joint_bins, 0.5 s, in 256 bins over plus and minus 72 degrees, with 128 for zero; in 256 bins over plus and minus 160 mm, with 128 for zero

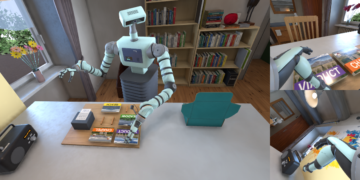R joints 15 26 21 125 41 -54 18, 540 -366 1035, 80 0 -60, 60 0 80, 66, tips 13 0 105, 18 78 105, 3 79 105. L joints 37 33 -21 77 53 -47 68, 648 205 804, 23 -62 -75, -94 -35 0, 81, tips 13 24 96, 18 -102 96, 3 -103 97. Torso joints 226. Base. Camera 1065 527 1494, -72 -40 -57, -44 90 -8

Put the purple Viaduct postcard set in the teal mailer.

128 128 128 128 128 128 128 210 128 128 128 128 128 128 128 128 128 131 123 124 119 118 127 128 255 128 128 128 128 128 128 128 128 128 128 128 128 128
